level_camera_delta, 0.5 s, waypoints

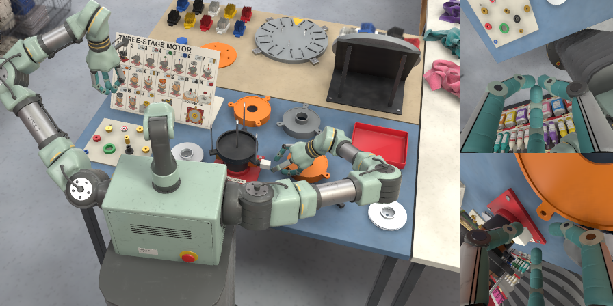R 166 1355 1185, -64 74 19, 11 34 -94, 41, tips 0 -29 147, 24 14 146, -25 14 146. L -358 993 1176, 0 100 0, 99 0 -13, 5, tips 0 11 147, 9 -5 146, -9 -5 146. Base. Camera 2211, 0 74 68, 100 0 0

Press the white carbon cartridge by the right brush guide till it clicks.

R501500500501499500477t500512500i491494500m510494500 L500500500500500500501i500500500m500500500 B500500500
